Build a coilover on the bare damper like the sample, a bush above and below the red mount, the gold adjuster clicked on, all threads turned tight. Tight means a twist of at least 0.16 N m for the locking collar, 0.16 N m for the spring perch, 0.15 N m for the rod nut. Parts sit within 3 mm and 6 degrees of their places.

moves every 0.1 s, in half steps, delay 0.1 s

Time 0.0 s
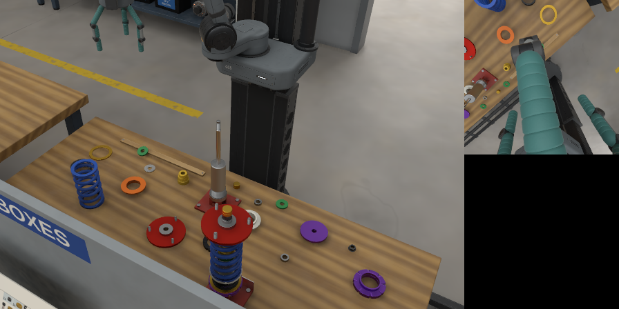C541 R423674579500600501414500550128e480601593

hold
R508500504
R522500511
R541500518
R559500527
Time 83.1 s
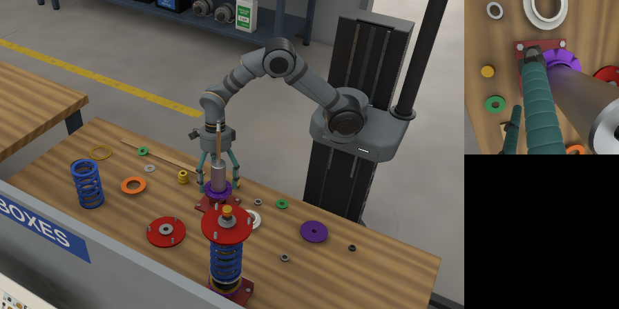C541 R497772528504597476516476404114e540662543

R498500501
R499502498500500500500
hold
R500488500
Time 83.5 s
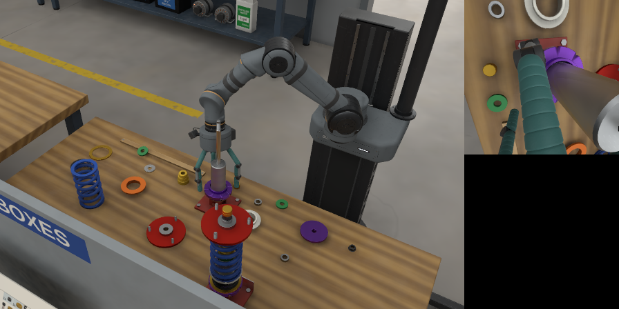C541 R497772528504597476516476404123e539662543

R500468500500496500500
R497454497500488500500
R495452497500474500500
R492450494500460500500
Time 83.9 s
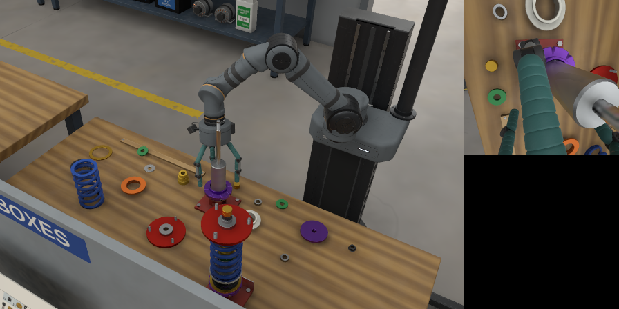C541 R497763527506597477525476406123e541658542

R488444492500450500500
R488436492500446500500
R488434492500444497500
R488434492502444499500
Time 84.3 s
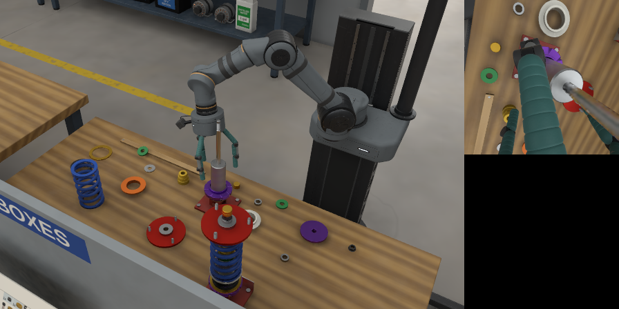C541 R494750526514597481559476423123e538655541

R487432490500442500500
R487422490503450503500
R484410490508466509500
R487408490510482515500
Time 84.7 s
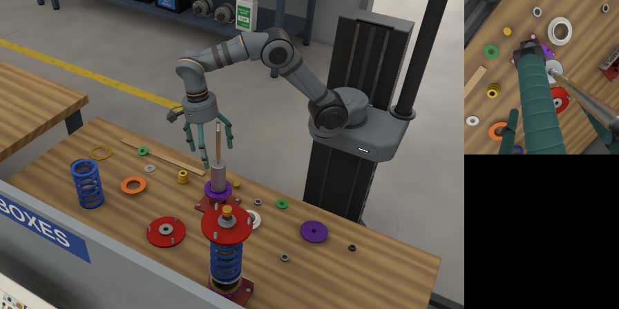C541 R491733524516598490583481448123e537652540

R488418492510492518500
R494438499510498518500
R505462509511500517500
R512482511509500514500
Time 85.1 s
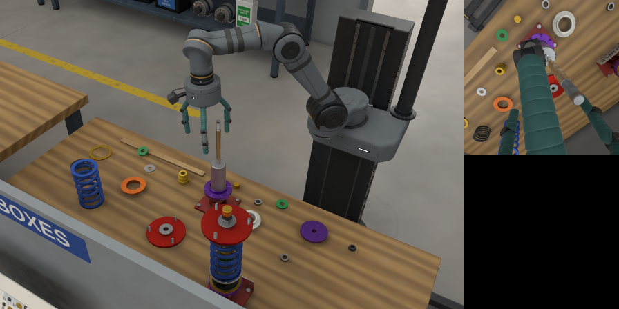C541 R490719524503600498586497450123e546647538

hold
hold
R498502501
hold
